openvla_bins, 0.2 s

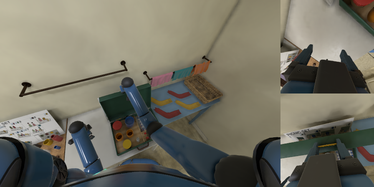R -120 -25 795, -19 18 97, 93 -29 23, 60. L -411 312 747, -15 49 86, 72 65 -25, 94. Base. Head 0 50. Camera 982, 0 -62 -78

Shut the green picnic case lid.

131 132 122 130 128 128 146 128 128 128 128 128 128 255 128 128 128 128 128
